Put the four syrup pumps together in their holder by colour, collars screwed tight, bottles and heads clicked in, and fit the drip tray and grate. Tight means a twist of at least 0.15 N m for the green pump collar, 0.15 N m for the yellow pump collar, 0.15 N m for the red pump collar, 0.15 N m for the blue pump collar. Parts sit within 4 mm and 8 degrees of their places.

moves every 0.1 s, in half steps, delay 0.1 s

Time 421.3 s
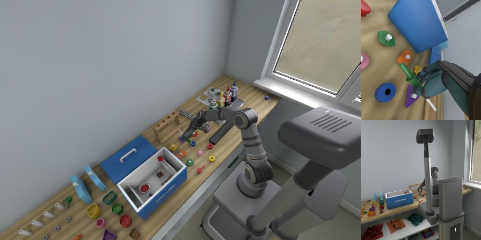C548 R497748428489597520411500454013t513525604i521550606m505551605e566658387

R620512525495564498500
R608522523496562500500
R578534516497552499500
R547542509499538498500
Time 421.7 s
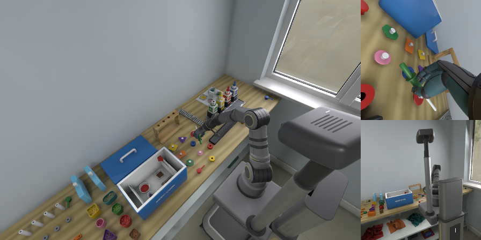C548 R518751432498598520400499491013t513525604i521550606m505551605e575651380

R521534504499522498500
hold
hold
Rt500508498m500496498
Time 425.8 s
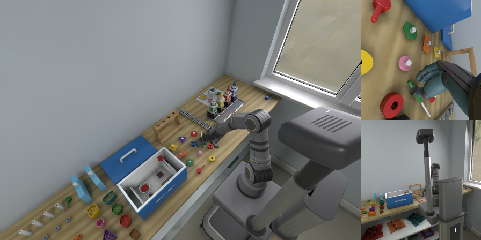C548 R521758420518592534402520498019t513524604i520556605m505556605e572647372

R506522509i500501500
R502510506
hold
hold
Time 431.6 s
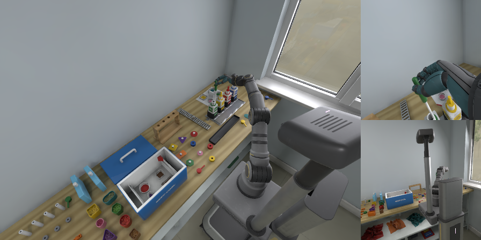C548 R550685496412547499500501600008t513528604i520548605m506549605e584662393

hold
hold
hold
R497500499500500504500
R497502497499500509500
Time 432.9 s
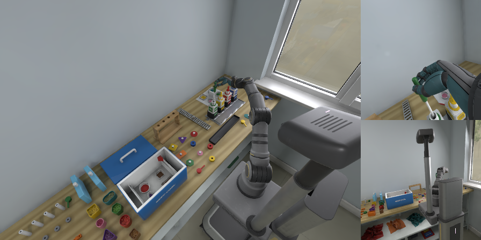C548 R549689496409543499499501600008t513528604i520548605m506549605e585662392

R498578501
R498584501
R500578500
R500566500
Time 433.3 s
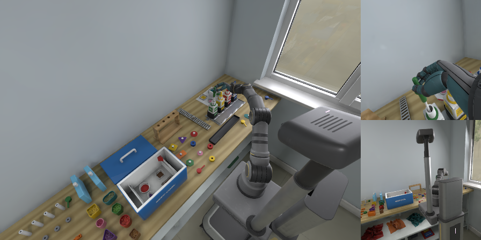C548 R549701496409542499499501600007t513529604i520548605m505549605e586664394

R499552498e496514512
R499544498
R498544501
R500550500
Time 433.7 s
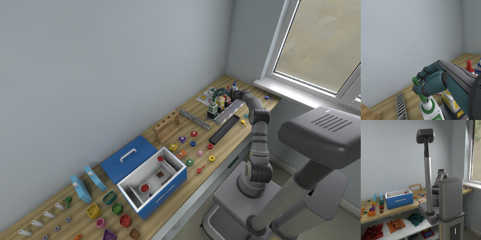C548 R549712495409542499499501600007t513529604i520549605m505549605e586667397

R500552500
R500550500
R500534500
hold
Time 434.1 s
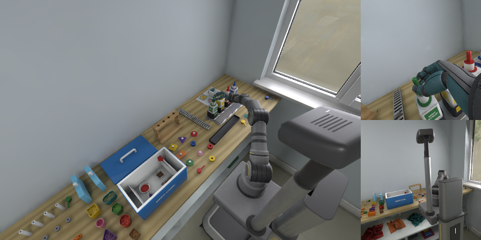C548 R549720496410543499499501600007t513529604i520548605m505549606e587670399

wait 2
R498502501t500504499i500498499m500498499
Rt499500500i500499500m500499500
Rt500499500i500501500m500501500
R502496499t500498500i500502500m500502500
R514476498499498498500t500498500i500503500m500503500
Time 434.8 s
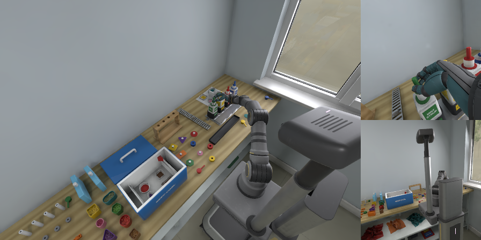C548 R549723496410543499499501600009t513527605i521549606m505549606e587671399

R526450496500496494500t500497500i500503500m500503500
R511422480500490483500t500494500i500507500m500507500
R481410463500486474500t500495500
R441424440503482469500
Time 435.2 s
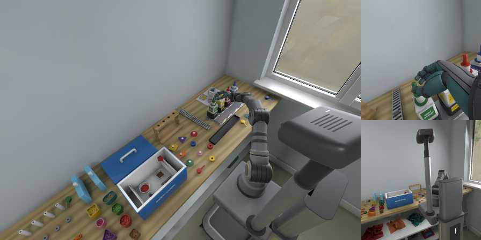C548 R552716495411546497497502600016t513524605i520553605m505553606e587668397

R414450427503482469500
R401476419503484471500
R396492417504484473500
R395502415505484474500
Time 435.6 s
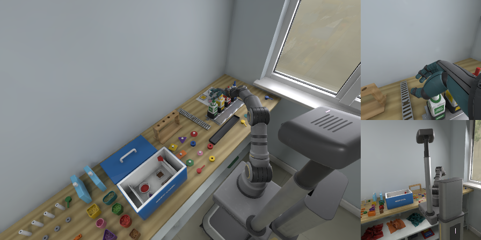C548 R540706483422562489487502599024t513521605i520557605m505558606e580656387

R397506414504484477500
R400508411504486477500
R403508408504486477500
R405506402506486476500
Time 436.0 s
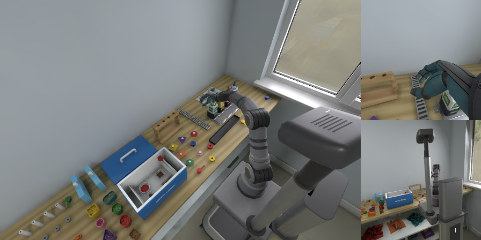C548 R522707467433573484479502598024t513521605i520557605m505558606e574649377

R409506401506486478500
R412506399508486477500
R413506397506486478500
R416506394506486478500
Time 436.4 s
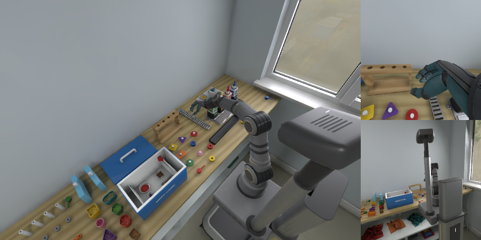C548 R506709450446582482471501596024t513521605i520557605m505558606e570645366

R418508393507486480500
R422508391509486479500
R426506390509486479500
R429506386510486481500
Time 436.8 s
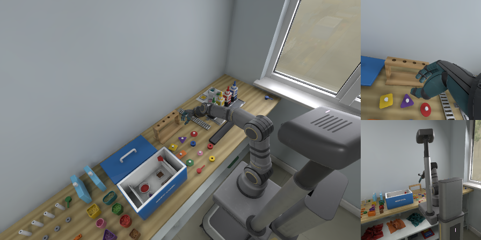C548 R491710431458589482463501593024t513521605i520557605m505558606e569643358

R431506388510488481500
R432506385510488481500
R434506384510488481500
R438506383510488481500
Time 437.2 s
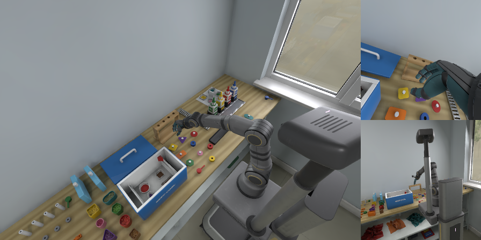C548 R479712411471594485456501590024t513521605i520557605m505558606e567642353

R440508382510488483500
R442508381510488483500
R443508379510488483500
R446506377510488483500
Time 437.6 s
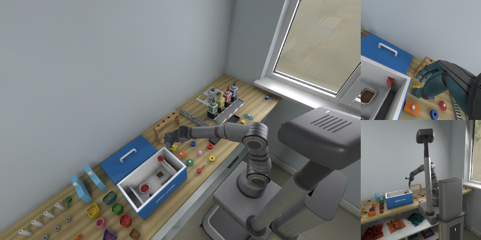C548 R468713389483598489449501586024t513521605i520557605m505558606e562643349

R448506376511488485500
R449506378511488485500
R451508384512488487500
R459506402510490487500
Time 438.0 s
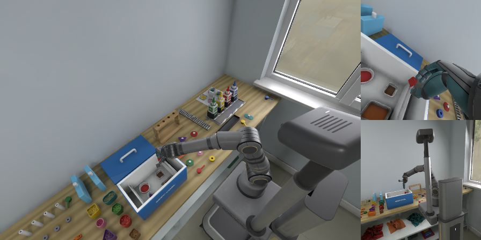C548 R459714368493600495443500582024t513521605i520557605m505558606e554645346

R470504426507492491500
R483502457
hold
R499500498500500500500
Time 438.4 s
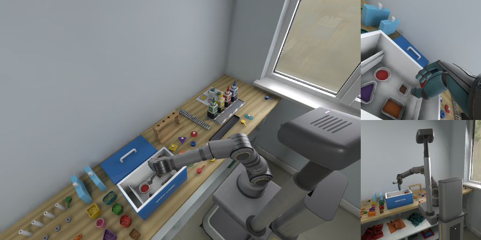C548 R453716353500600500439500579024t513521605i520557605m505558606e547649342

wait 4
R501498504
R502498506
hold
hold
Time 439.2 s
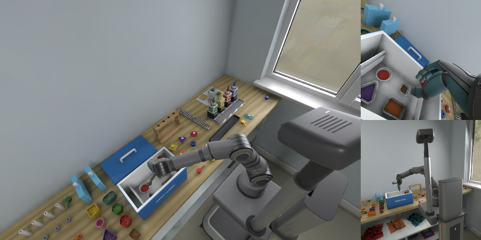C548 R453716353500600500439500579024t513521605i520557605m505558606e547649342

hold
hold
B500506500
B500516500
B499528500
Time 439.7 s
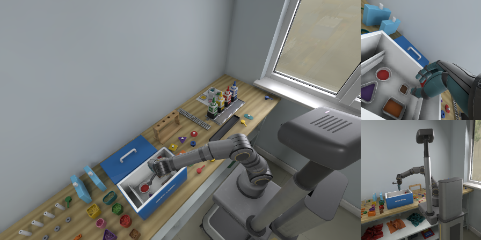C548 R453715353500600500439500579024t513521605i520557605m505558606e546649341

B499538499
B499547499
B499555500
B498561500
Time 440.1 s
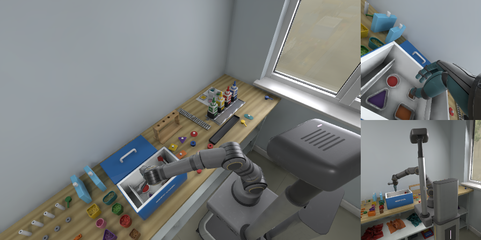C548 R442716342500600500439500579024t513521605i520557605m505558606e536649331

B498565499
B499566499
B499566499
B499564499
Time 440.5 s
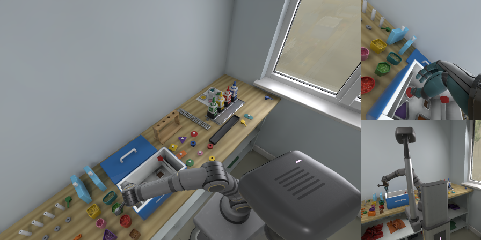C548 R423716322500600500439500580024t513521605i520557605m505558606e516649311

B498559499
B499553500
B499545500
B499535500
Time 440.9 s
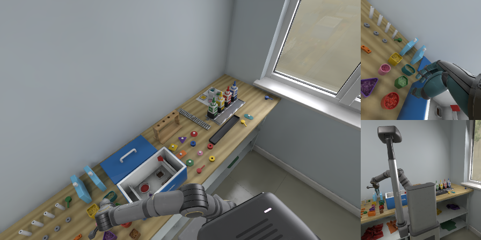C548 R404716304500600500440500580024t513521605i520557605m505558606e499649293

B499524499
B500513500
hold
hold
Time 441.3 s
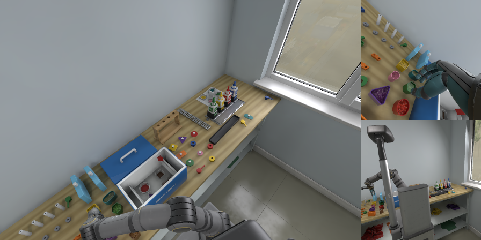C548 R396716296500600500440500580024t513521605i520557605m505558606e491649284

hold
hold
hold
hold
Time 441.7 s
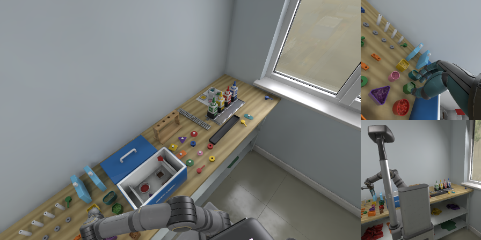C548 R397716296500600500440500580024t513521605i520557605m505558606e491649284

hold
R487510488t500495500i500505500m500505500
R471524471t500490500i500510500m500510500
R454554456t500489500i500511500m500511500
R448578450
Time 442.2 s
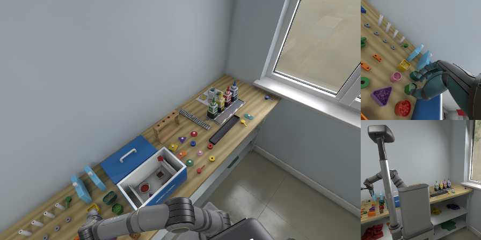C548 R394717294500600500440500580032t513517605i521562605m505562606e488651284

R447596448
R447600448
R449600449
R451598453
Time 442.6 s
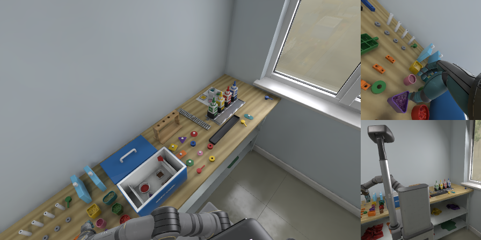C548 R385732284500600500440500580047t513510605i521569605m505569606e476661279

R460586460
R469568471
R483540483
R493518494
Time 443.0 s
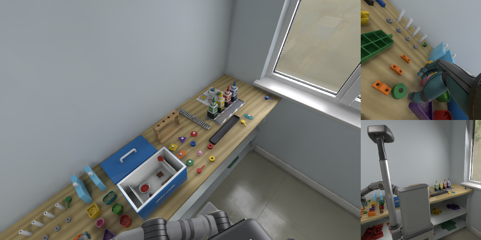C548 R377748277501600500440500580047t513509605i521569605m505570606e467675275

hold
hold
hold
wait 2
R501498502
